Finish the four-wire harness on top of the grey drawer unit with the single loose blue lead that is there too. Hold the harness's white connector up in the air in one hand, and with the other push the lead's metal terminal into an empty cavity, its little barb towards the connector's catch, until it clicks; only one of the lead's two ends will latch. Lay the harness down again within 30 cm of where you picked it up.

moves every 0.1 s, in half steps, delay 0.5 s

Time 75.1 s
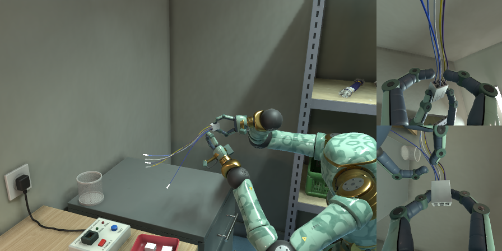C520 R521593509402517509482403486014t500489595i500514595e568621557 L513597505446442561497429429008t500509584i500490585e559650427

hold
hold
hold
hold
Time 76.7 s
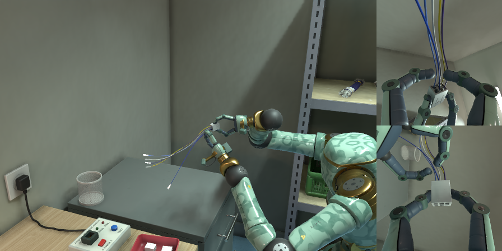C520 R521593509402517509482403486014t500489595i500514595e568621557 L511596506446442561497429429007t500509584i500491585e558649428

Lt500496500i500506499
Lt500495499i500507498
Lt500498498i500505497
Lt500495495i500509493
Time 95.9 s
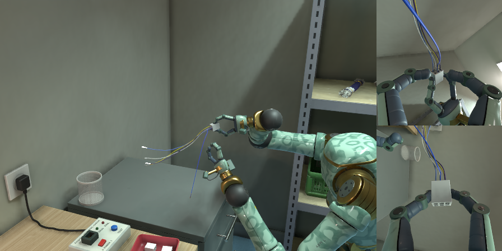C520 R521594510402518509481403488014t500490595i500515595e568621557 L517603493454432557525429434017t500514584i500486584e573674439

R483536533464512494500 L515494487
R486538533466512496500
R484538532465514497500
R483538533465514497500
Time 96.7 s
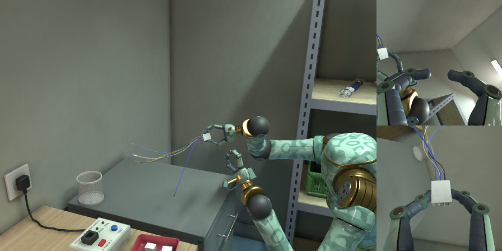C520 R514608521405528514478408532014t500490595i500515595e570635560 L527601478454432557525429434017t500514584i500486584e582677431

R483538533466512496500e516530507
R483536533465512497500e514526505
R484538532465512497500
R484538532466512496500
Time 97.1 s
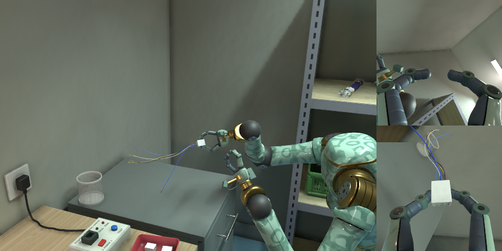C520 R510617529408536514479423560014t500490595i500515595e573645561 L527601478454431557525429434017t500514584i500486584e582677431

R484538532464512494500
R484536532466512496500
R484536532466514496500
R483538533465514497500
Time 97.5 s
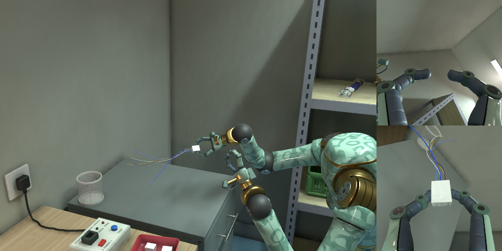C520 R506625535410542513483439578014t500490595i500515595e576650562 L527601478454431557525429434017t500514584i500486584e582677431

R483538533465512497500
R484538532466512496500
R487540529469510495500
R491542524473510497500
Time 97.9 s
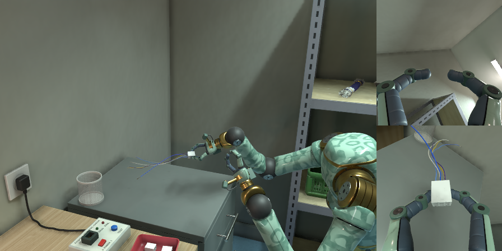C520 R502634542413548509489462592014t500490595i500515595e579656561 L527601478454431557525429434017t500514584i500486584e582677431

R499548516482508499500e517520502
R507556507490504499500
R513560504
R516560501
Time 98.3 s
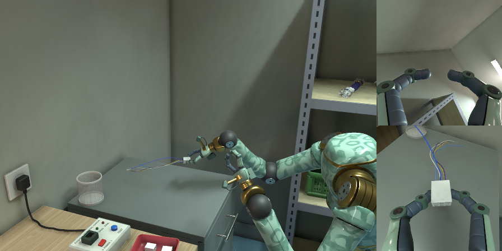C520 R498644549415553503498491600014t500490595i500515595e582661559 L527601478454431557525429434017t500514584i500486584e582677431

R516554501
R513546501
R508534500
R507522498
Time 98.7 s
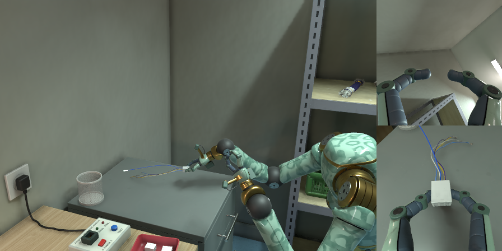C520 R498654552416554501502500600014t500490595i500515595e585665560 L527601478454431557525429434017t500514584i500486584e582677431

R506514500
R504506501
R503502500
hold
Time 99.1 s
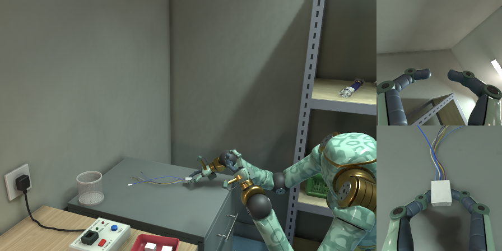C520 R501666552416554502502500600014t500490595i500515595e592672559 L527601478454431557525429434017t500514584i500486584e582677431

hold
Rt500519489i500470483
Rt500502499i500496499
Rt500498500i500501500
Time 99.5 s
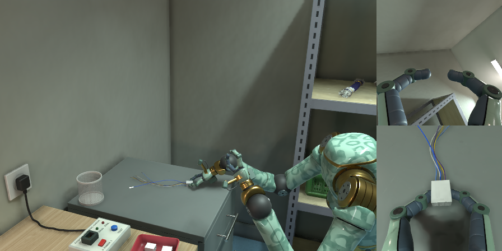C520 R501668552416554502502500600014t500490595i500515595e593673559 L527601478454431557525429434017t500514584i500486584e582677431

Rt500496500i500503500
Rt500492500i500506500
Rt500490501i500507500
Rt500493501i500504500
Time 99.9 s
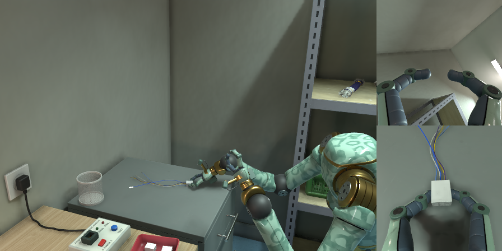C520 R501668552416554502502500600016t500489595i500515596e593673559 L527601478454431557525429434017t500514584i500486584e582677431

Ri500502501
hold
hold
R504494501
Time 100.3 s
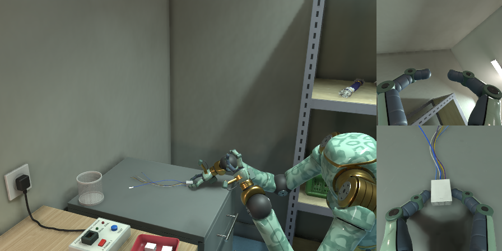C520 R501669552416554502502500600029t500481595i500521596e594673559 L527601478454431557525429434017t500514584i500486584e582677431

R508490500
R511482500
R516472501
R518456501
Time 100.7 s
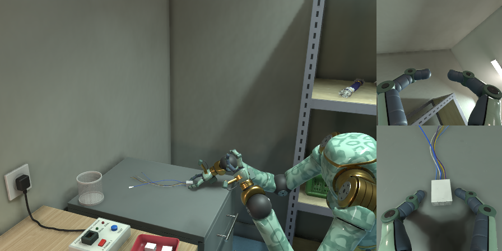C520 R501669552416554501502500600034t500478596i500523597e594673559 L527601478454431557525429434017t500514584i500486584e582677431

R520444499
R517432499e479476513
R514430499
R511444500
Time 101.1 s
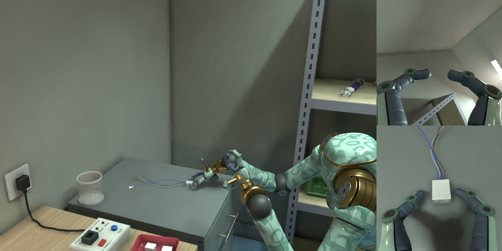C520 R503665552416554502502500600034t500478596i500523597e594673560 L527601478454431557525429434017t500514584i500486584e582677431

R508462500
R506482500
hold
R503498500
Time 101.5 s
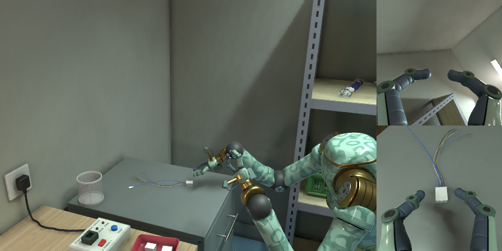C520 R507652552416554501502500600034t500478596i500523597e590669562 L527601478454431557525429434017t500514584i500486584e582677431

hold
hold
hold
hold
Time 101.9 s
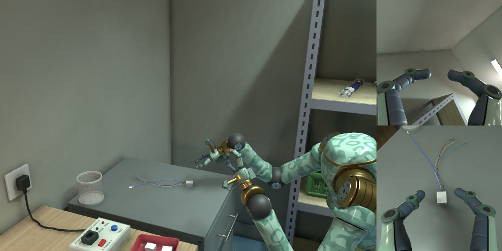C520 R507647551416554502502500600034t500478596i500523597e588667562 L527601478454431557525429434017t500514584i500486584e582677431

hold
hold
hold
hold
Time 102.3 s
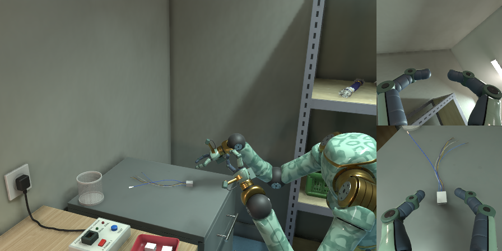C520 R508647551416554501502500600034t500478596i500523597e588667562 L527601478454431557525429434017t500514584i500486584e582677431

hold
hold
hold
hold
